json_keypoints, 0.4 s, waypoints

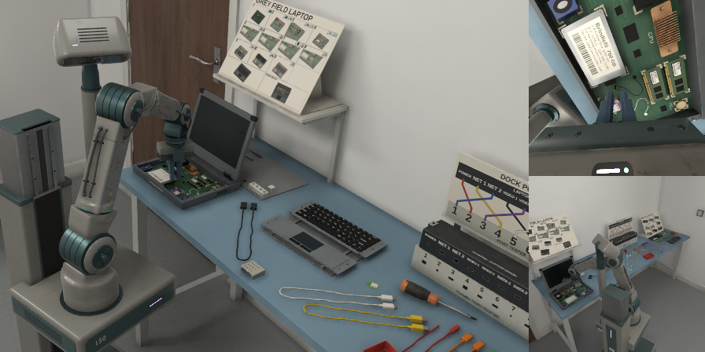R -50 440 53, 0 0 -100, 50 87 0, 11. Base. Camera 1124 -801 1013, -49 73 -48, 80 59 8
{"arm": {"points": [-50.0, 440.1, 173.2, -58.3, 426.8, 53.2, -42.6, 453.9, 53.2]}, "base": [0.0, 0.0, 0.000]}

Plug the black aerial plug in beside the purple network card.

{"arm": {"points": [-49.5, 438.0, 146.1, -58.2, 424.8, 26.1, -41.7, 451.4, 26.1]}, "base": [0.0, 0.1, 0.000]}
